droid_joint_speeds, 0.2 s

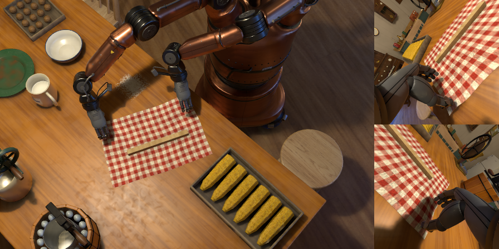R joints 51 57 -9 46 -140 -56 85, 468 -616 840, 0 1 -100, 95 31 0, 56, tips 13 5 104, 17 73 105, 4 73 105, -11 74 102. L joints -46 88 32 64 92 -79 -59, 373 -315 846, 0 0 -100, -95 -31 0, 62, tips 13 -2 105, 18 -76 105, 3 -77 105, -10 -77 102. Torso joints 98. Camera 1134 -296 2418, -39 0 -92, 3 100 -1

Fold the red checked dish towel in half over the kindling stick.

[0.03, 0.12, 0.00, -0.09, 0.03, 0.01, -0.04, 0.31, 0.000, 0.000, 0.000, 0.000, 0.000, 0.000, 0.000, 0.000, 0.000, 0.000, 0.000, 0.000, -0.01, 0.10, -0.03, -0.07, -0.03, 0.05, 0.02, 0.23, 0.000, 0.000, 0.000, 0.000, 0.000, 0.000, 0.000, 0.000, 0.000, 0.000, 0.000, 0.000, 0.000]
